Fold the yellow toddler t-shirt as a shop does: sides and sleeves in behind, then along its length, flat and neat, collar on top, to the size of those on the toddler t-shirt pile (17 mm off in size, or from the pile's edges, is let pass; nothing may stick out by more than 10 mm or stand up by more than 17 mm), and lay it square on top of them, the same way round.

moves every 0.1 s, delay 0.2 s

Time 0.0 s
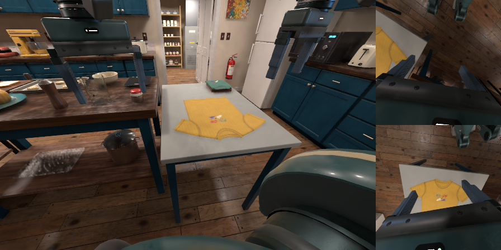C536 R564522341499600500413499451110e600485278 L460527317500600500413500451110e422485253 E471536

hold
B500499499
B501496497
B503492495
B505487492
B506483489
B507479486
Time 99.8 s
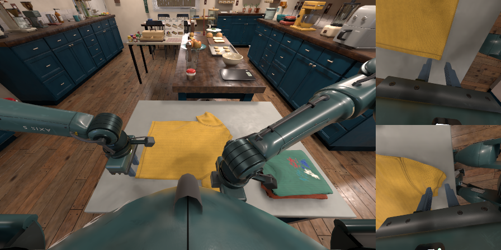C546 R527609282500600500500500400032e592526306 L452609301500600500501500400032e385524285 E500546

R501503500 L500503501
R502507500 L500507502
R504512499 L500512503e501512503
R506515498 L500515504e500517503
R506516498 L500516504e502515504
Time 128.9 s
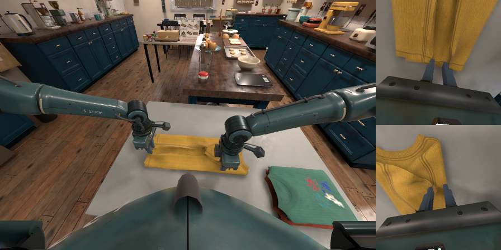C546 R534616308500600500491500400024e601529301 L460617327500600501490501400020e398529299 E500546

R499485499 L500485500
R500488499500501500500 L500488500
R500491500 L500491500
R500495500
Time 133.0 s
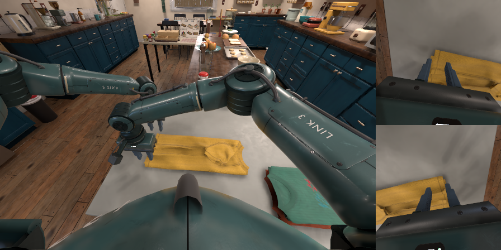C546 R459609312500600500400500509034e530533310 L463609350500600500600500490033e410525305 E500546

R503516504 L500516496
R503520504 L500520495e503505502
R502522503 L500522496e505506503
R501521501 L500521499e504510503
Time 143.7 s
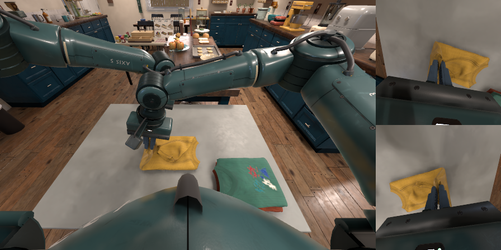C546 R469587309473596500404473499006e557521313 L468587344472596500596528501006e423510306 E500546

R520511500499500506500 L520511500500500505500
R519512500500500505500 L519512500500500505500
R518514499500500505500 L519514500500500505500
R517516500500500505500 L517515500501500505500
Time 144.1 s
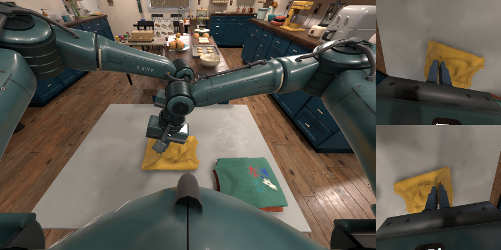C546 R478591310464593499407464499006e571524313 L477591344464593500593536501006e436513309 E500546

R517516500500500505500 L516516500501500505500
R517516500500500505500 L516516501500500505500
R517517499500499505500 L516516500500500505500
R516517499500499505500 L516517500500500505490
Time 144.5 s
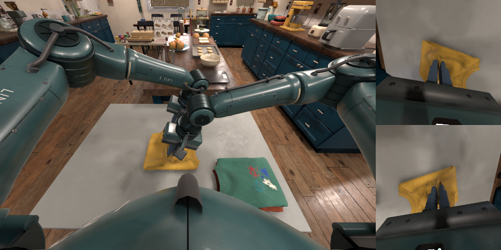C546 R485597310457590500410457499006e582530311 L485597344457590500590543501006e447518311 E500546

R516517500500500504500 L516517500500500505500
R515517500500500504500 L516517500500500505500
R515518500500500505500 L515517500501501505500e521525497
R515519499500500505500 L514518500501501504500
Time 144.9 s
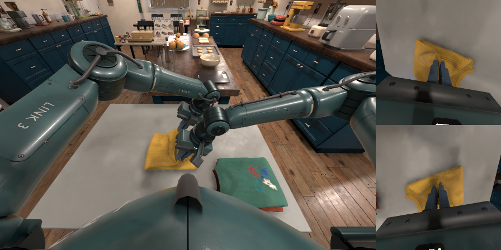C546 R492605310451587499413451499006e592536307 L492605344451587499587549501004e459526311 E500546

R514518499500500504500 L513519500500500504500
R511515499500500503500 L510515501500500504500e518524493
R507511500500500502500 L508510500500500503500
R504506500500500501500 L504506500
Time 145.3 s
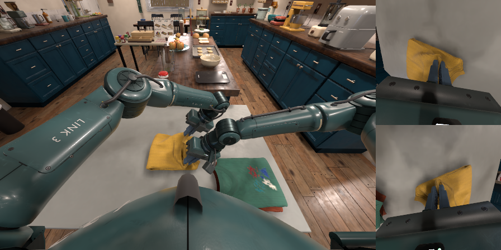C546 R499613310445583500417445499006e600543302 L498613344445583499583555501004e469537309 E500546

R502502500
hold
hold
hold
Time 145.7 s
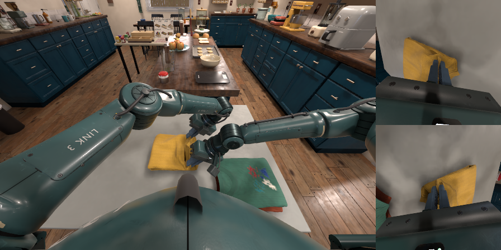C546 R501616310443582500418443499006e602545301 L500616344443582499582557501004e473542308 E500546

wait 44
R498499500 L499499500500500501510
R497498500500500500508 L497498500
R496498500 L496498500500500500500
R496498500500500500513 L496498500500500500509
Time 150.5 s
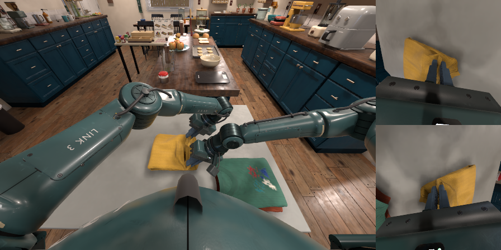C546 R500616310443582500418443499006e602545301 L500616344443582499582557501009e473542308 E500546

R496499500 L496499500
R497499500500500500505 L497499500500500499505
R498500500500500497500e494494505 L498500500500500496500
R499501501500500493500 L499501500500500493500
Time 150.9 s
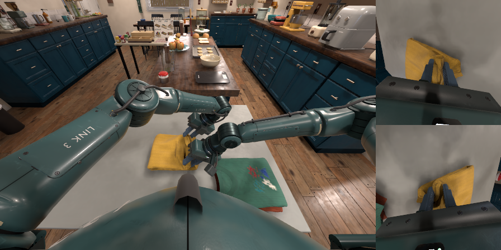C546 R499615310443582500418443499027e600545302 L498615344442582499582558501027e471541308 E500546

R500503501500500488500 L499504500500500488500
R501504501500500485500 L500506500500500485500
R501505500500500484500 L501506500500500484500
R501505500500501484500 L501505500500500484500
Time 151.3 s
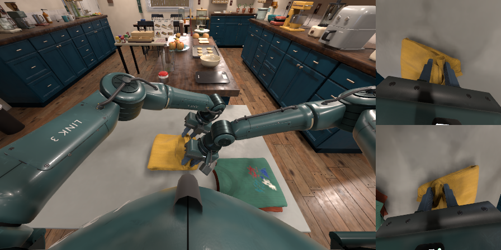C546 R498616310454589499411454499028e595542305 L498616344454589500589546501028e464538311 E500546

R501504501500501484500 L502504500500500483500
R502504501500500483500 L502504500499500483500
R503503500500500483500e469489509 L503504500499500484500
R504502500501500485500 L504503500500500485500e473503501
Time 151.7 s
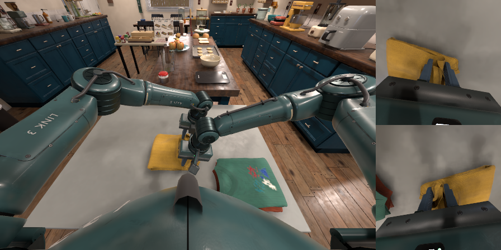C546 R499618310474597500403474500028e583538311 L498618344474597500597526501028e450537313 E500546

R507501500500500488500 L507501500500500488500
R510500500500500492500 L511500500500500491500
R514503500500500495500 L513503499
R515501500 L514501500
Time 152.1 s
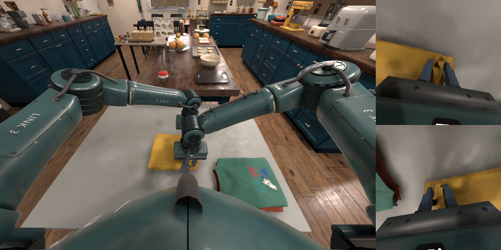C546 R501618310496600500400496499028e572533314 L501618344496600500600504501028e439537313 E500546

R515500500 L516501499
R515500500 L516500500
R515501500 L515500500
R515500500 L514500500
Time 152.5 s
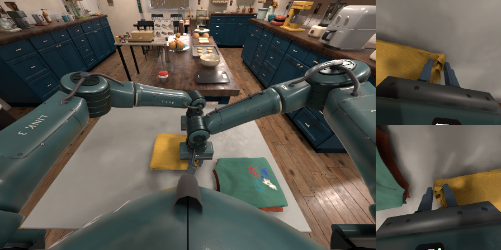C546 R508619310500600500400500499028e575532313 L507619344500600500600500501028e443539314 E500546

R515499500 L514499500
R514497500 L514496500
R509492500 L509492500
R504487500 L504487501
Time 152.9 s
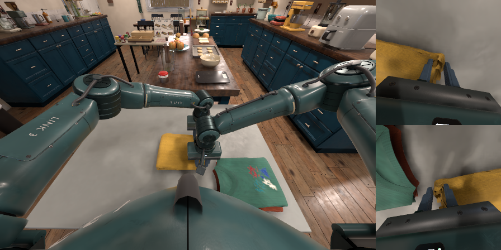C546 R514618310500600500400500499028e581532311 L514618344500600500600500501028e449540313 E500546

R501485500 L501485501
R501485500 L501485500
R501485500 L501485500
R501485500e504487497 L501485500
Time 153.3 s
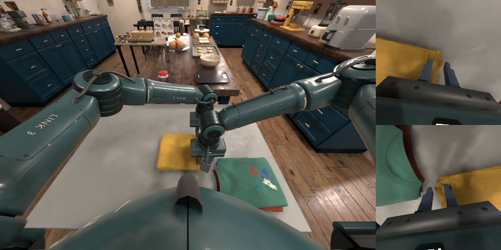C546 R516613310500600500400500499028e585529310 L516613344500600500600500501028e451538313 E500546

R500485500 L501485500
R500485500 L500486500
R500488500 L500488500
R500492500 L500492500
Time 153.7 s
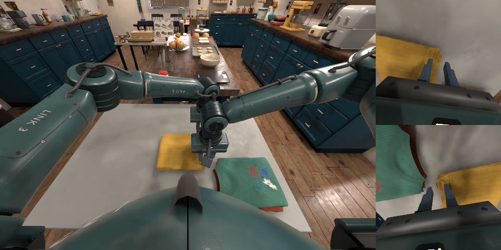C546 R516607310500600500400500499028e586524309 L516607344500600500600500501028e450534313 E500546

R500496500 L500496500
hold
hold
R492497500500500500505 L492497501500500499504
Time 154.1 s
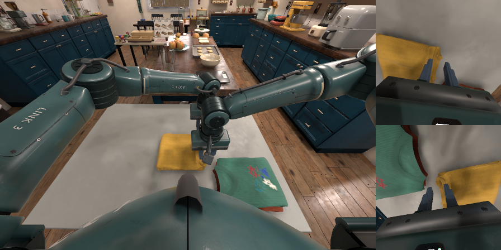C546 R516603310500600500400500499028e586522308 L516603344500600500600500501028e450532313 E500546

R481495500500500499509 L482494501500500498509
R469493500500500497500 L470492502500500497500
R462493499500500496505 L462493502500500497504
R458494499500500497500e453495509 L458495502500500496500
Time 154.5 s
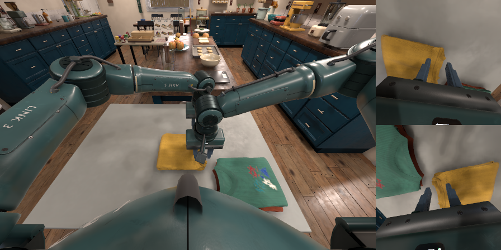C546 R511602310501600500400501499037e583521309 L511601344501600500600499501037e445531313 E500546

R458497499500500497504 L458497501500500496505
R458501500500500496500 L458501500499500496500
R458505500500500496500 L458505500499500497500
R459509500500500497500 L459510500500500497500
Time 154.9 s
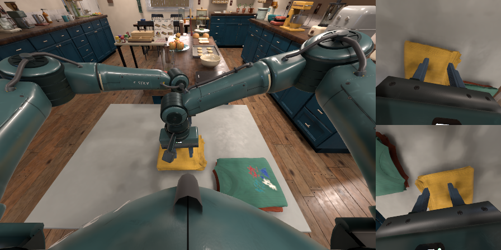C546 R495600309506600500400506499046e563521313 L495600345507600501600493501046e426529311 E500546

R462513500501500497500 L462513500500500497500
R470513500501500498500 L469513499500500497500
R479510501500500498500 L479511499
R490506501 L490506500500500499500
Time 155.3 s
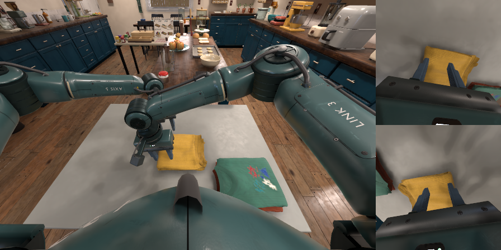C546 R476604309513599500401513499046e542526312 L476604345513599500599487501046e409532305 E500546

R497502500 L497502500
hold
L500500500
hold
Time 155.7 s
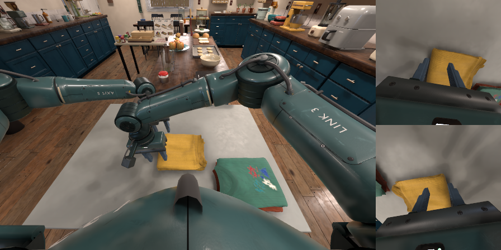C546 R472607309514599500401514499046e535529311 L471607345514599500599486501046e404534303 E500546

R501503500 L501503500
R501507500 L501507500
R502511500e499502500 L501511500
R502513500 L502513500
R502514500 L503514500
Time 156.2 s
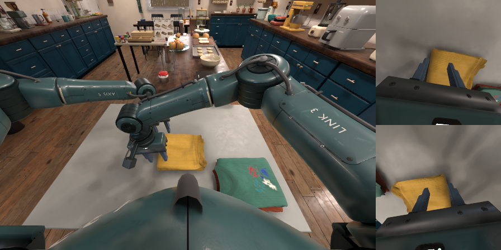C546 R472608309514599500401514499046e535530311 L472608345514599500599486501046e404534303 E500546

R502515500 L502515499
R502515500 L501515499
R501515500 L501515500
R500515501 L501515500
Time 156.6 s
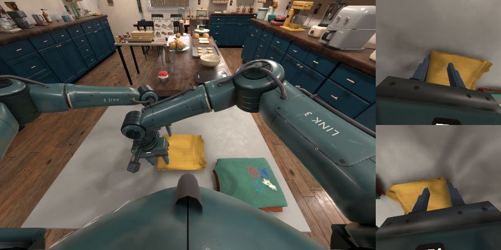C546 R473614309514599500401514499046e535532311 L473614344514599500599486501046e406538304 E500546

R500514501 L500514500
R501511500 L500512500e504503502
R501508499 L501508500
R500505500 L501504500
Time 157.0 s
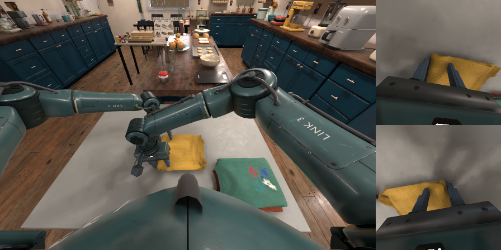C546 R473621309514599500401514499046e534536311 L473621344514599500599486501046e407541304 E500546

L500503500
hold
hold
hold
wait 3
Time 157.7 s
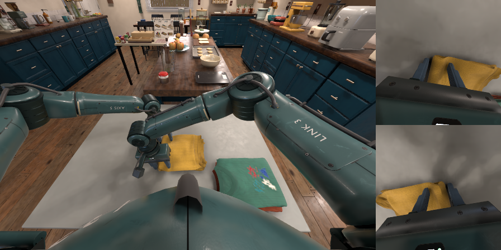C546 R473623309514599500401514499046e534538311 L473623345514599501599486501046e407541305 E500546

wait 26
R501503500500500500495 L501503500499500500495
R502503500500500500490 L501503500499500500490
L502503500
R502502500500500501494 L501503500500500501493
L501502500
R502503500500500500494 L500503500500499501495
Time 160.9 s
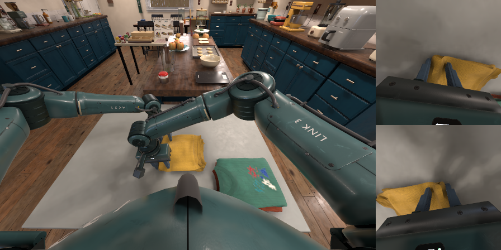C546 R474623309514599500401514499036e534538311 L474623345515599500599485501036e408542305 E500546

R502503500500500500500 L501503500
R502502500500500501494 L501503500500500501494
hold
R502503500500500500494 L500503500500500501494
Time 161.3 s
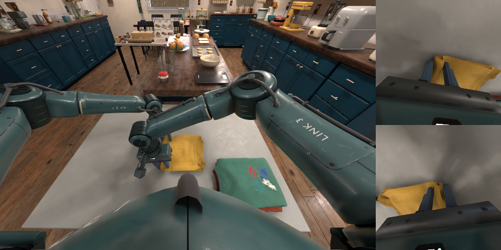C546 R475622309514599500401514499025e535537312 L475622345514599500599486501025e409542305 E500546

R502503500 L501503500
R503503500499500500494 L501503500500500500494
R503503500 L502503500
R503503500500500500495 L502503500500500500495
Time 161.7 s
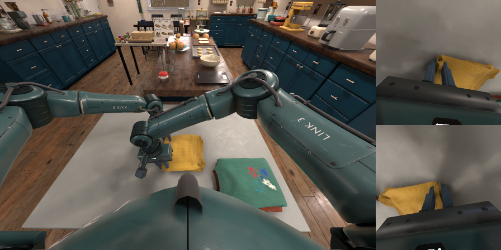C546 R475622309514599501401514499016e536537312 L475622345514599500599486501015e409541306 E500546

R504503500500500500500 L502503500
R504503500499500500495 L502504500
R504503500499500500495 L502504500499500501500
L502503499
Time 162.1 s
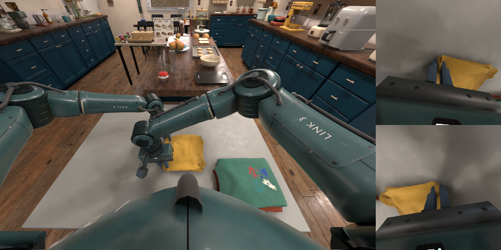C546 R476622309514599501401514499009e537537312 L476622345514599501599485501008e409541306 E500546

R503503499 L502503499
hold
hold
hold
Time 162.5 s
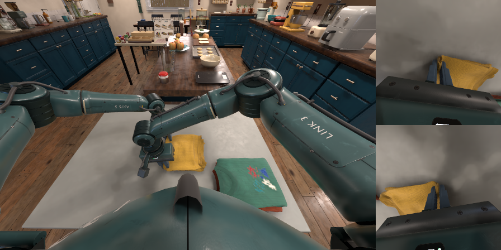C546 R477622309513599501401513499007e538536312 L477622345514599500599486501008e410541306 E500546

R503499500 L501499500
R504494499 L503494500500500501500
R506487499500500501500 L506487500
R508481500500500502500e513484502 L507481500500500501500
R509479500500501502500 L508479500500500502500
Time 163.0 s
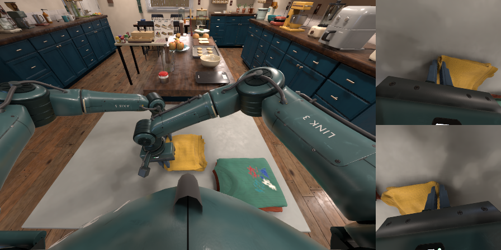C546 R478621309514599500401514499007e539536312 L477621345514599500599486501008e411541306 E500546

R509480500500500502500 L510480500500500503500
R510481500499500502500 L511480500
R511481500499500502500 L511481500500500502500
R511481500500500502500 L511481500500500502500
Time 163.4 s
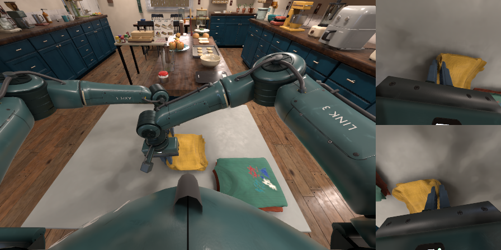C546 R481612309511599501401511499007e545529313 L481612345510599500599490501008e413536307 E500546

R511481499500500502500 L511481501500500502500
R511481500 L511481501500500502500
R511482500500500501500 L511481500500499502500
R512482500500500502500e516486497 L512482500500500502500
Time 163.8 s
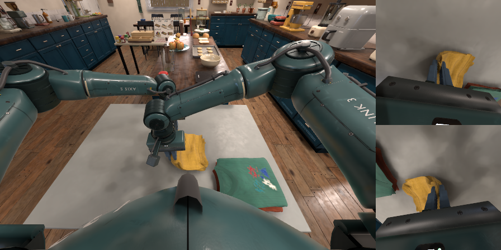C546 R486603309507600500400507499007e553524314 L486603345508600500600492500008e418532309 E500546

R512481500 L512481500
R512481500500500502500 L512481500500500501500
R511482499 L512482500500500502500
R512482500499501501500 L512482500500500502500
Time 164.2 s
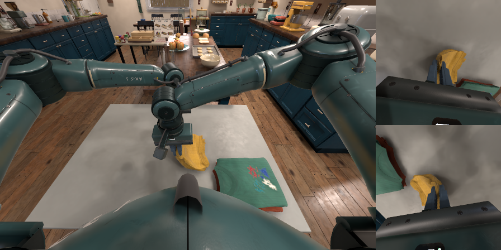C546 R491595309505600500400505499007e560518312 L491595345505600500600495501008e423527310 E500546

R512482500499501501500 L512482500e512487500
R512481500500500501500 L512481501500500501500
R512481500500500502500 L512481500500500502500
R512482500 L512481500
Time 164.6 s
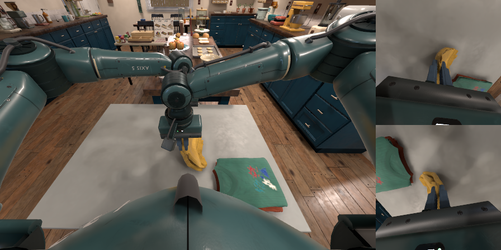C546 R497587309503600500400503499007e568514311 L496587345503600500600497501008e428523310 E500546

R511481500500500501500 L512482500500500501500
R510481500500500501500 L511481501500500501500
R511481499500500501500 L510481500500500501500
R511480500 L510480500
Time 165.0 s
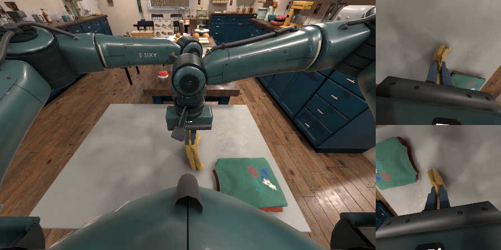C546 R502579309501600500400501499007e575511308 L501579345501600500600499501008e434518311 E500546

R510480500 L510479500
R509480500 L510480500
R508481500e509490492 L508481500
R506483500 L507484500
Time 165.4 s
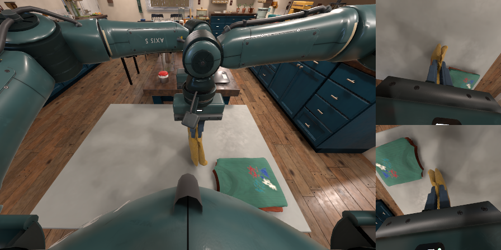C546 R506571309500600500400500499007e581508305 L505571345500600500600500501008e439514310 E500546

R504488500 L504488500
R502494500 L502494501
hold
R500500500 L500500500
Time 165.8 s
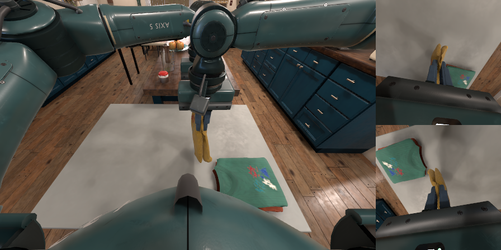C546 R509563309500600500400500499007e584504303 L509563345500600500600500501008e443511309 E500546

hold
hold
hold
hold
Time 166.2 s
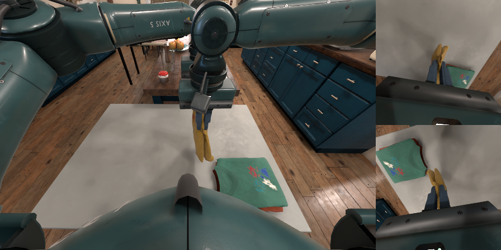C546 R509562309500600500400500499007e584504303 L509562345500600500600500501008e443511309 E500546

hold
hold
hold
hold
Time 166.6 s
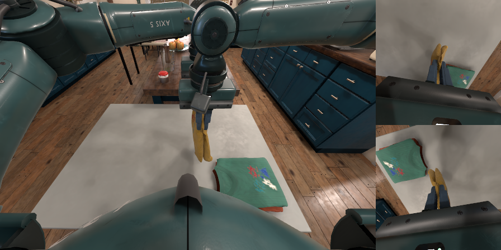C546 R509562309500600500400500499007e584504303 L509562345500600500600500501008e443511309 E500546

hold
hold
B493499500
B479497500
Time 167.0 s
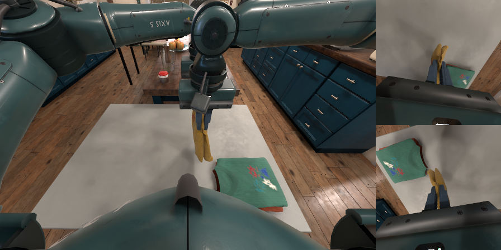C546 R509562309500600500400500499007e584504303 L509562345500600500600500501008e443511309 E500546

B463494500
B452493500
B446492499
B445492499
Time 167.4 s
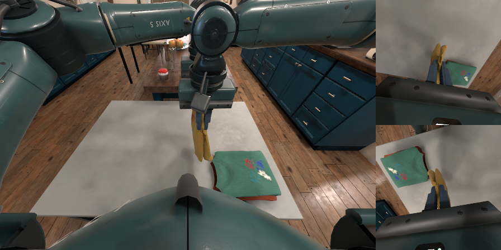C546 R509562309500600500400500499007e583504305 L509562345500600499600500501008e443511312 E500546

B450492500
B460494500
B474496500
hold
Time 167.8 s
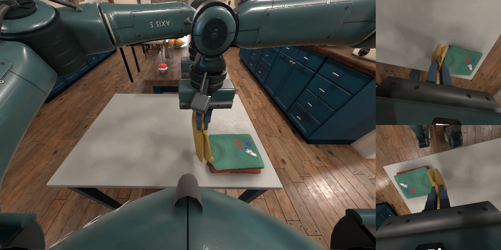C545 R509562310500600500400500499007e583504305 L509562345500600500600500501008e442511312 E500546

hold
hold
hold
hold
